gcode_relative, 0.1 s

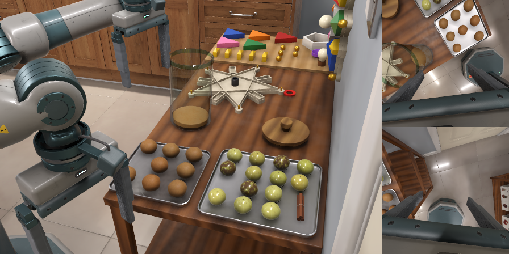R 642 95 166, 0 0 -100, 0 -100 0, 128. L 333 498 203, 0 0 -100, 0 -100 0, 127. Base. Camera 1031 -77 636, -57 60 -56, 74 67 -5

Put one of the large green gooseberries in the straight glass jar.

T2 G91 G1 X0.0 Y0.0 Z0.0 A0.0 B0.0 C0.0 S128.0
M100 (base) 0.7 2.3 0.0
